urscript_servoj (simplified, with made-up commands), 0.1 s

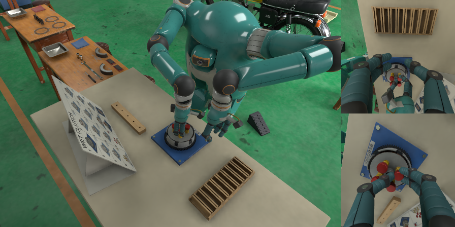R joints 103 -3 -63 52 77 -95 42, 439 198 103, 0 0 -100, 84 54 0, 9, tips 0 -15 145, 12 10 145, -12 12 146. L joints 137 90 -123 110 -68 77 36, 427 348 205, -1 1 -100, 100 -1 -1, 27, tips 0 23 145, 12 -22 146, -12 -22 146. Torso joints 460. Base. Camera 882 629 848, -46 -52 -72, -76 65 1
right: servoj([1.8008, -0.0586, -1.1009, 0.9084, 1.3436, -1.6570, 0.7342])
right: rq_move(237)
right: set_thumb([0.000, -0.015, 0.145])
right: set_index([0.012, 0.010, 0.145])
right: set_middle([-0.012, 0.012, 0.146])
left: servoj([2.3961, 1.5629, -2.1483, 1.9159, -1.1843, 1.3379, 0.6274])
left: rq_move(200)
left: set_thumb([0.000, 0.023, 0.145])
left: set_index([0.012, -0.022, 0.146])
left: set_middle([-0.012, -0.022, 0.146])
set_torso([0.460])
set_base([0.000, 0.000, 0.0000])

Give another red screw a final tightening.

right: servoj([1.7994, -0.0578, -1.0989, 0.9054, 1.3416, -1.6575, 0.7560])
right: rq_move(255)
right: set_thumb([0.000, 0.013, 0.130])
right: set_index([0.012, -0.008, 0.136])
right: set_middle([-0.012, -0.012, 0.134])
left: servoj([2.3948, 1.5610, -2.1486, 1.9146, -1.1837, 1.3372, 0.6270])
left: rq_move(199)
left: set_thumb([0.000, 0.024, 0.145])
left: set_middle([-0.012, -0.021, 0.146])
